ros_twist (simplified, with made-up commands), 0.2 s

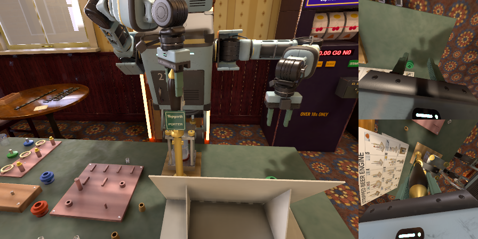R 487 45 1148, -1 0 -100, -80 -60 1, 41. L 344 420 961, 0 0 -100, 7 100 0, 50. Base. Camera 1042 136 1346, -87 -13 -47, -12 99 -5

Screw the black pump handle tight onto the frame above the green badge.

right_twist: {linear: {x: 0.000, y: -0.002, z: 0.000}, angular: {x: 0.00, y: -0.01, z: -0.07}}
right_gripper: {position: 0.031}
left_twist: {linear: {x: 0.000, y: 0.000, z: 0.000}, angular: {x: 0.00, y: 0.00, z: 0.00}}
left_gripper: {position: 0.050}
cmd_vel: {linear: {x: 0.000, y: 0.000}, angular: {z: 0.00}}
